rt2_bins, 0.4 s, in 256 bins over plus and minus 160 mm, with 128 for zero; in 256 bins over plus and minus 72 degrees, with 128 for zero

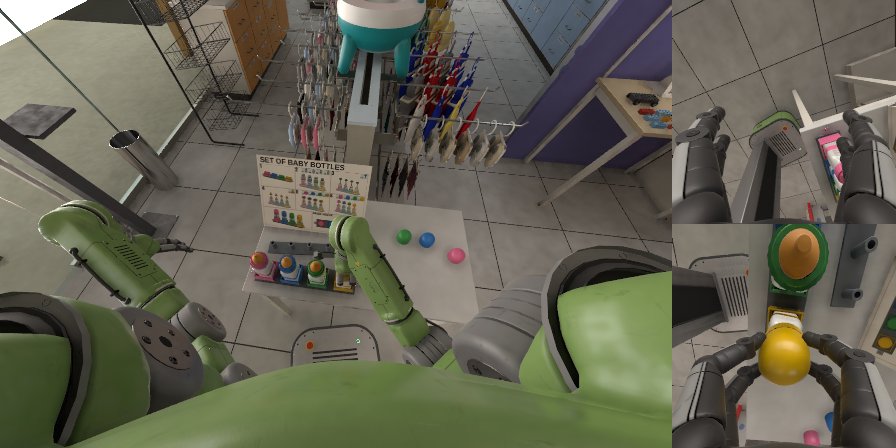R 325 -54 147, 1 0 -100, 100 -6 1, 38, tips 19 -26 146, 18 28 146, -18 28 146, -18 -27 146. L 352 471 216, 1 0 -100, 83 -56 0, 126, tips 18 74 147, 18 -74 147, -18 -74 147, -18 74 147. Base. Camera 95 -5 841, 50 -4 -87, -8 -100 0

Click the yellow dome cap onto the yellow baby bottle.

0 129 128 139 128 128 128 209 128 128 128 128 128 128 128 128 128 128 128 128 129 128 128 128 128 128 0 128 128 128 128 128 128 128 128 128 128 128 128 128 128 128
